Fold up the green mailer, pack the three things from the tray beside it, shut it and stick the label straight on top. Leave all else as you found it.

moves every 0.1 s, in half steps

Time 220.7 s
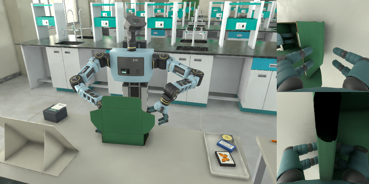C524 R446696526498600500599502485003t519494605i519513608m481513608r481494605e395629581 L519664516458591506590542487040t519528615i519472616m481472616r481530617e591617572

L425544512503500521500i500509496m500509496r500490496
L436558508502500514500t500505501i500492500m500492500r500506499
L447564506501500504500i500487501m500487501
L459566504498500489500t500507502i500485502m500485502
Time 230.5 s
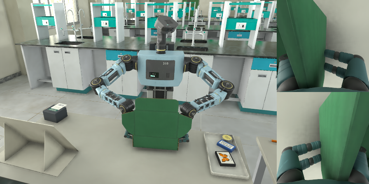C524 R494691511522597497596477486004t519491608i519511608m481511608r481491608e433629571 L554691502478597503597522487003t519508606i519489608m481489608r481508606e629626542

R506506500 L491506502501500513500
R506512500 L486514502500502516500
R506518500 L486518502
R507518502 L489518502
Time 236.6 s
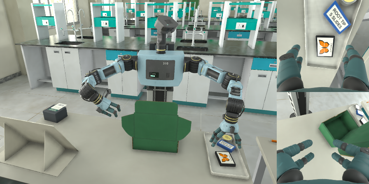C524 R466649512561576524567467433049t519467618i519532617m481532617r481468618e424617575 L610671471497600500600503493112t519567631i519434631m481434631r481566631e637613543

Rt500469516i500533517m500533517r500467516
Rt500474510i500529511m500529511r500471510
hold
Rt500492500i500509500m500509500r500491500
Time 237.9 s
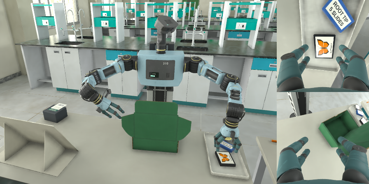C524 R466649512561576524567467433072t519456631i519545631m481544631r481457631e424617575 L611676469497600500600503493078t519549632i519456632m481455633r481546633e635615542

Rt500511500i500489500m500489500r500512500 L502522493t500503498i500493498m500493498r500505498
Rt500511500i500489500m500489500r500512500 L502524493
Rt500511500i500489500m500489500r500512500 L503526495
Rt500512500i500488500m500488500r500512500 L502536496499500498500i500493499
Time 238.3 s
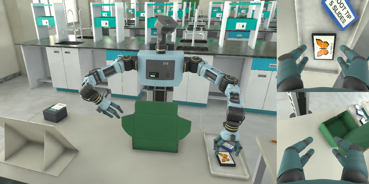C524 R466649512561576524567467433048t519469632i519533632m481532632r481469631e424617575 L611681467497600500600503493085t519551631i519450631m481450631r481549631e633616541

Rt500508500i500488500m500488500r500505500 L502546499
Rt500506500i500494500m500494500r500506500 L501548502m500499500
Rt500502499i500497499r500502499 L500542503r500501500e486510493
Rt500506498i500493498m500493498r500509498 L501530502
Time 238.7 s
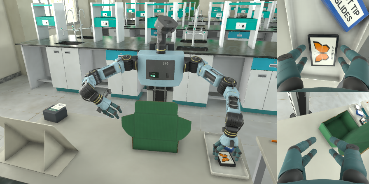C524 R466649512561576524567467433032t519476631i519525631m481524632r481476631e424617575 L611689467498600500600502493087t519552631i519449631m481448631r481551631e631619540

Rt500501499i500498499m500498499r500501499 L500518503
Rt500505499i500493498m500492498r500506499
Rt500507499i500489497m500489497r500510498 L500502503
Rt500499501i500501501m500501501r500499501
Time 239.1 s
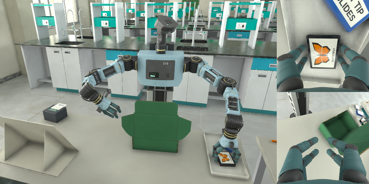C524 R466649512561576524567467433018t519483630i519516629m481516629r481483630e424617575 L611691467498600500600502493087t519552631i519449631m481448631r481551631e630619540

Rr500497501
Rm500507502
hold
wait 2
L501498504
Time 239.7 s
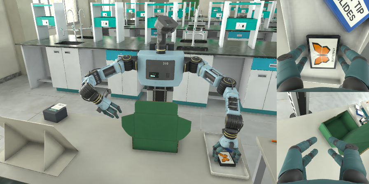C524 R466649512561576524567467433028t519478631i519522631m481522631r481478631e424617575 L611691467498600500600502493087t519552631i519449631m481448631r481551631e630619540

hold
hold
hold
Lt500494500i500505500m500505500r500495500
hold
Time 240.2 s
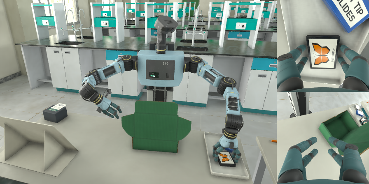C524 R466649512561576524567467433028t519478631i519522631m481522631r481478631e424617575 L611691467498600500600502493083t519549631i519450631m481450631r481550631e631619540

Lt500494501i500505500m500505500
Lt500494500i500505500m500505500r500495500
Lt500494500i500505500m500505500r500495500
Lt500495500i500505500m500505500r500495500
Lt500501500i500501500m500501500r500495500
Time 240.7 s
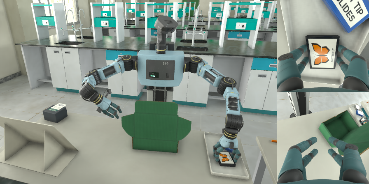C524 R466649512561576524567467433028t519478631i519522631m481522631r481478631e424617575 L611691467498600500600502493074t519544631i519454631m481455631r481544631e631619540

Lt500496500i500506500m500506500r500495500
Lt500490500i500514500m500514500r500487500
Lt500484499i500523499m500522499r500479499
Li500523498m500523498r500478498
Lt500485499r500479498
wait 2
L500490503
L500480503
L500460503
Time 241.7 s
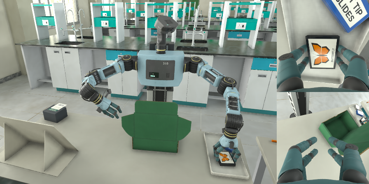C524 R466649512561576524567467433028t519478631i519522631m481522631r481478631e424617575 L611690467498600500600502493071t519542631i519456631m481456631r481543631e631619540

L494444505
L467442526
L433452551501500502500
L407464570
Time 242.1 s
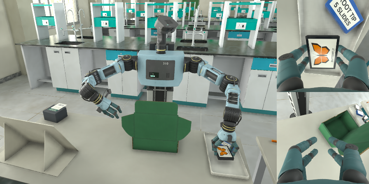C524 R466649512561576524567467433028t519478631i519522631m481522631r481478631e424617575 L607681470498600499600502493071t519542631i519456631m481456631r481543631e635616542

L395472578
L393470578501502502500
L391464576e500490497
L390464575
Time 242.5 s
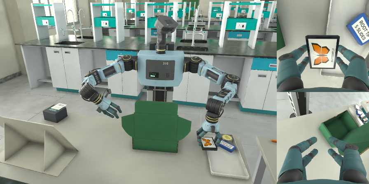C524 R466649512561576524567467433028t519478631i519522631m481522631r481478631e424617575 L589676483498600499600502492071t519542631i519456631m481456631r481543631e637616544

L387468572503500503500
R500498503 L383472567
L381472561
L376474555
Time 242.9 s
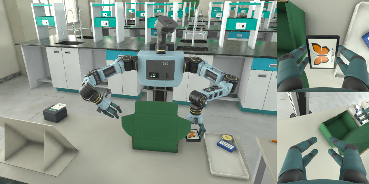C524 R466649512561576524567467433028t519478631i519522631m481522631r481478631e424617575 L570671494497600500600503493071t519542631i519456631m481456631r481543631e633615541

L373476549
L372484545500498500500
L372492542
L372496542e399502466
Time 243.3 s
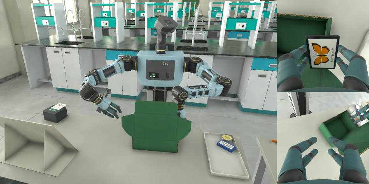C524 R466649512561576524567467433028t519478631i519522631m481522631r481478631e424617575 L548668502497600500600503493071t519542631i519456631m481456631r481543631e619617534

L380496539500500500500
L415496527
L455496515500500500500
hold
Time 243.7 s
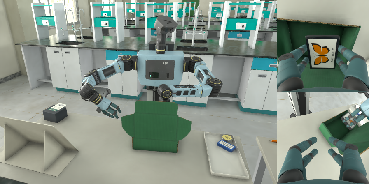C524 R465649512561576524567467433028t519478631i519522631m481522631r481478631e424617575 L532668507498600500600502493071t519542631i519456631m481456631r481543631e606617531

hold
hold
hold
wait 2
L504500502
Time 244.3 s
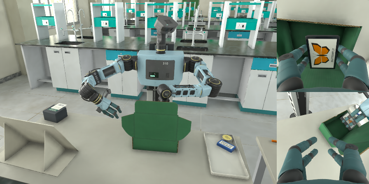C524 R465649512561576524567467433028t519478631i519522631m481522631r481478631e424617575 L532668507498600500600502493071t519542631i519456631m481456631r481543631e606617531

hold
hold
L503498500
hold
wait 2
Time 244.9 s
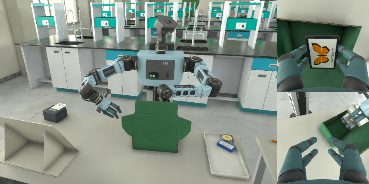C524 R465649512561576524567467433028t519478631i519522631m481522631r481478631e424617575 L532668507498600500600502493071t519542631i519456631m481456631r481543631e606617531

L503530503
L503560503499502498500
L503586503
L503592503
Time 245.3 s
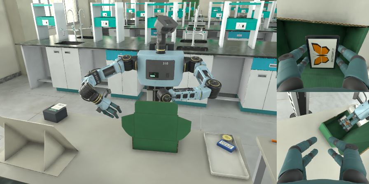C524 R465649512561576524567467433028t519478631i519522631m481522631r481478631e424617575 L532676507499600500600501493071t519542631i519456631m481456631r481543631e606620532

L504582502
L504568502
L503546503
L503530503
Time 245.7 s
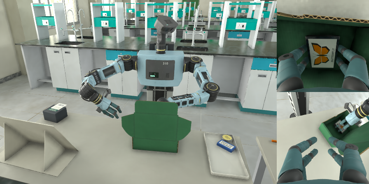C524 R465649512561576524567467433028t519478631i519522631m481522631r481478631e424617575 L532689507499600500600501493071t519542631i519456631m481456631r481543631e605626533

L503516503
hold
L501500502
hold
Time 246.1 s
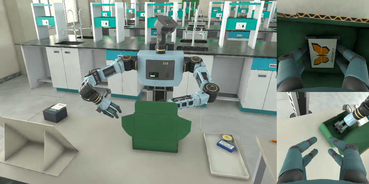C524 R465649512561576524567467433028t519478631i519522631m481522631r481478631e424617575 L532691507499600500600501493072t519543631i519455631m481455631r481543631e605627534

hold
Lt500493500i500511500m500511500r500489500
Lt500499500i500499500m500499500r500499500
Lt500502500i500498500m500498500r500502500
Lt500504500i500496500m500496500r500504500
Lt500504500i500497500m500497500r500504500
Lt500503500m500497500
Lt500503500i500499500m500499500
hold
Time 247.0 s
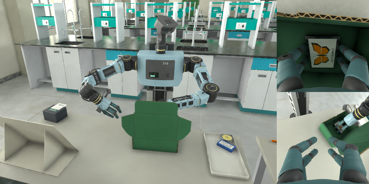C524 R465649512561576524567467433028t519478631i519522631m481522631r481478631e424617575 L532691507499600500600501493081t519548631i519451631m481451631r481547631e605627534

Lt500501500
Lr500501500
L501494502
L501482502
L501460502
L503434500e504468489
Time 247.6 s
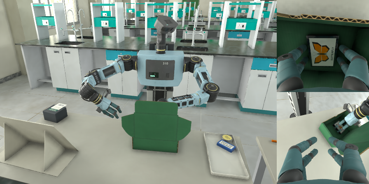C524 R465649512561576524567467433028t519478631i519522631m481522631r481478631e424617575 L532688507499600500600501493081t519548631i519451631m481451631r481548631e605626533

L503412500
L503400503
L501414504
L503446503
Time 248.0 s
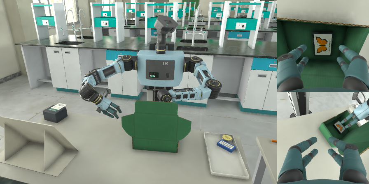C524 R465649512561576524567467433028t519478631i519522631m481522631r481478631e424617575 L532673507498600499600502493081t519548631i519451631m481451631r481548631e606619531

hold
hold
hold
hold
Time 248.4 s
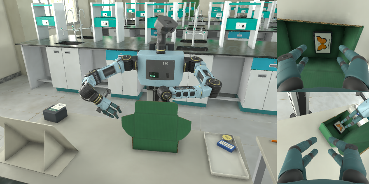C524 R465649512561576524567467433028t519478631i519522631m481522631r481478631e424617575 L532670507499600500600501493081t519548631i519451631m481451631r481548631e606618531

L544496496500490500500t500495500i500505500m500505500r500491500
L586492492500480500500
L621492487500470500500t500495500i500505500m500505500r500496500
L633494488500468500500t500495500i500505500m500505500r500496500
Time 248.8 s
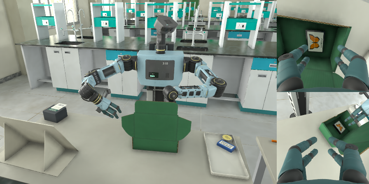C524 R465649512561576524567467433028t519478631i519522631m481522631r481478631e424617575 L543669505498600499600502502073t519544631i519455631m481455631r481541631e616618533

L634498487502468499500t500495500i500505500m500505500e598488539
L634498487502470499500i500505500m500505500
L631500486502470499500t500494500i500509500m500510500r500491499
L631500486499468498500t500499500i500501500m500501500r500500499
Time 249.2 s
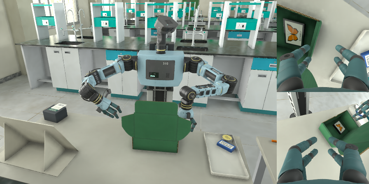C524 R466649512561576524567467433028t519478631i519522631m481522631r481478631e424617575 L566669502498600500598502520062t519539631i519461631m481461631r481539631e633616541

L631502486499468498500i500501500m500501500r500500499
L633502488499468498500m500498500r500503500
L631502486500468500500
L631502486502468499500
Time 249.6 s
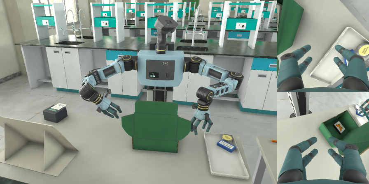C524 R466649512561576524567467433028t519478631i519522631m481522631r481478631e424617575 L588670500498600499593502538061t519538631i519462631m481462631r481539631e646614551

L631504486502470499500
L631502486502470499500
L630504488500470500500
L623502489499470498500
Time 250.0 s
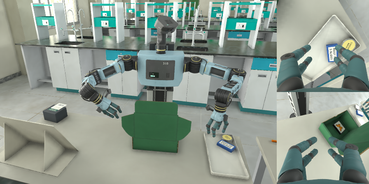C524 R466649512561576524567467433028t519478631i519522631m481522631r481478631e424617575 L610670497498600500584502554061t519539631i519462631m481462631r481539631e654611561

L587500493499478498500
L546500497
hold
hold
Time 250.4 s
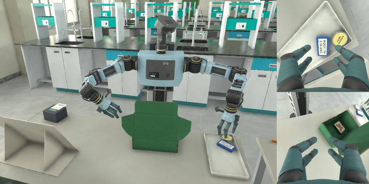C524 R466649512561576524567467433028t519478631i519522631m481522631r481478631e424617575 L621671495499600499579502562061t519539631i519462631m481462631r481539631e656610565

hold
hold
hold
hold
L497498503
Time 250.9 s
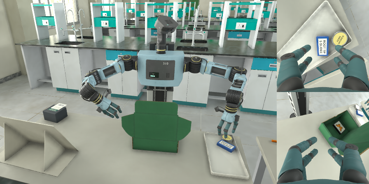C524 R466649512561576524567467433028t519478631i519522631m481522631r481478631e424617575 L621671495499600499579501562061t519539631i519462631m481462631r481539631e656610565

hold
hold
hold
L503518492e493500485
L507540481500498500500
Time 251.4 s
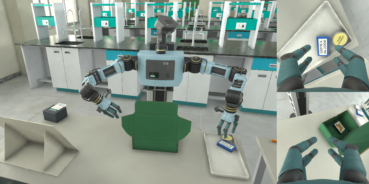C524 R466649512561576524567467433028t519478631i519522631m481522631r481478631e424617575 L621671495499600499579501562061t519539631i519462631m481462631r481539631e656610564

L510556472500496500500
L513560473
L508558482499496498500
L506554492499498498500
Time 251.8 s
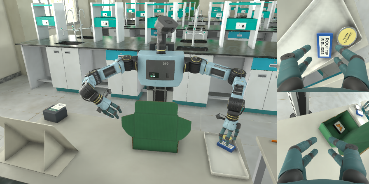C524 R466649512561576524567467433028t519478631i519522631m481522631r481478631e424617575 L623681490499600500577501563061t519539631i519462631m481462631r481539631e653613560

L502546499
L497536500
L494528500
L493520498
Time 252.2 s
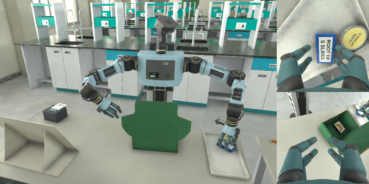C524 R466649512561576524567467433028t519478631i519522631m481522631r481478631e424617575 L623688490499600499577501564061t519539631i519462631m481462631r481539631e652615559

L495514497
L495510497
hold
L497502500
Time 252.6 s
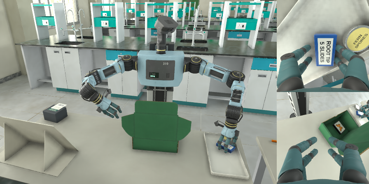C524 R466649512561576524567467433028t519478631i519522631m481522631r481478631e424617575 L622691489500600499577501564061t519539631i519462631m481462631r481539631e651616558

hold
hold
Lt500495500i500505500m500505500r500495500
hold
Lt500495500r500495500
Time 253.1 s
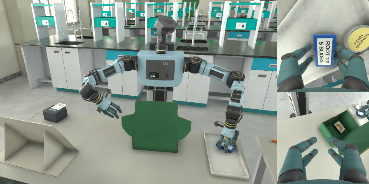C524 R466649512561576524567467433028t519478631i519522631m481522631r481478631e424617575 L622691489500600499577501564055t519536631i519465631m481464631r481536631e651616558

Lt500495500i500505500m500505500r500495500
Lt500495500i500505500m500505500r500495500
Lt500495500i500505500m500505500r500495500
Lt500501500i500500499m500501500r500499500
Lt500495499i500508499m500508499r500493499
Lt500490498i500516497m500515497r500485497
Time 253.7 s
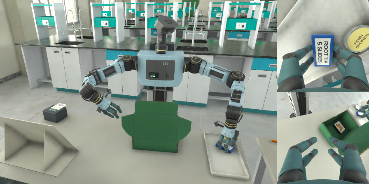C524 R466649512561576524567467433028t519478631i519522631m481522631r481478631e424617575 L622691489500600499577501564047t519531631i519468631m481469631r481532631e651616558

Lt500486497i500522495m500521495r500479495
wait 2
L498492501
L498482501
L498462501
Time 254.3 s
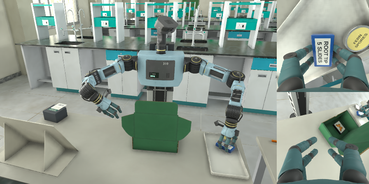C524 R466649512561576524567467433028t519478631i519522631m481522631r481478631e424617575 L622689489500600499577501564045t519530631i519469631m481470631r481531631e651616558

L493444504500498500500
L460440509501492502500
L421446516501486502500
L389462522501480502500
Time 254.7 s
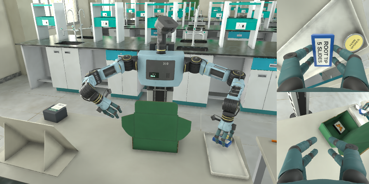C524 R466649512561576524567467433028t519478631i519522631m481522631r481478631e424617575 L614680490499600499574501568045t519530631i519469631m481470631r481531631e651614558

L374474525501478502500
L372474527501476502500e465508459
L372468527501476502500e462502456
L375460527501478502500
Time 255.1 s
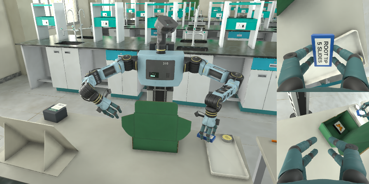C524 R466649512561576524567467433028t519478631i519522631m481522631r481478631e424617575 L592675495499600500564501577045t519530631i519469631m481470631r481531631e646615552

L374460525500478503500
L371466525500478503500
L369476526500476503500
L369480526501476502500
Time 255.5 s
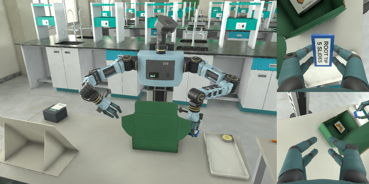C524 R466649512561576524567467433028t519478631i519522631m481522631r481478631e424617575 L570670499498600499553501585045t519530631i519469631m481470631r481531631e636616543

L368484525501476502500
L368486522501476502500e404508451
L368488522500476500500e397502455
L368492522500476500500
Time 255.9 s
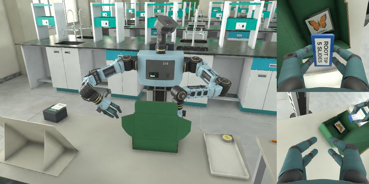C524 R466649512561576524567467433028t519478631i519522631m481522631r481478631e424617575 L548668503499600500540500592045t519530631i519469631m481470631r481531631e621618535

L368496522499476498500
L368500522497476500500
L367502521497476500500
L367500521498476501500
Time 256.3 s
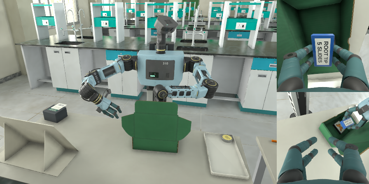C524 R465649512561576524567467433028t519478631i519522631m481522631r481478631e424617575 L525668506500600500526500596045t519530631i519469631m481470631r481531631e600619531

L374498520500478500500
L412498515
L457498508498492501500
hold
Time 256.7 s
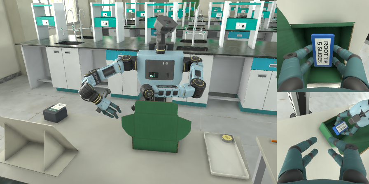C524 R465649513561576524567467433028t519478631i519522631m481522631r481478631e424617575 L511668508501600500518500598045t519530631i519469631m481470631r481531631e584618532

hold
hold
hold
L500498503
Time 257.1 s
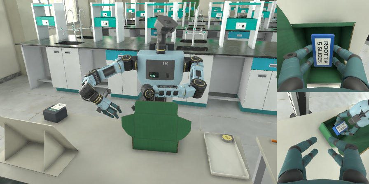C524 R465649512561576524567467433028t519478631i519522631m481522631r481478631e424617575 L511668508500600499518501598045t519530631i519469631m481470631r481531631e584618532

L501504502
L503530503e498506501
L504560502
L504584502
